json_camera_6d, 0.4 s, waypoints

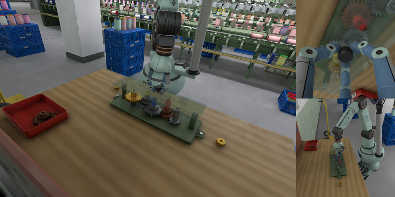R 46 -40 650, -8 83 55, -53 43 -73, 20, tips 0 -19 146, 15 9 146, -16 9 146. Base. Camera 446, 8 -83 -55
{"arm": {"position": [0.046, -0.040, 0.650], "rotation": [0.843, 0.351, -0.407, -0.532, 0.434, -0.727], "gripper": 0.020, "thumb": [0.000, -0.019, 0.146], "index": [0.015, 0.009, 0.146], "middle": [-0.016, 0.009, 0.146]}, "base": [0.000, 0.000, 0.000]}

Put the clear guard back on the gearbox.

{"arm": {"position": [0.046, -0.033, 0.654], "rotation": [0.843, 0.351, -0.408, -0.532, 0.432, -0.728], "gripper": 0.006, "thumb": [0.000, 0.003, 0.134], "index": [-0.011, -0.007, 0.127], "middle": [0.010, -0.006, 0.127]}, "base": [0.000, 0.000, 0.000]}
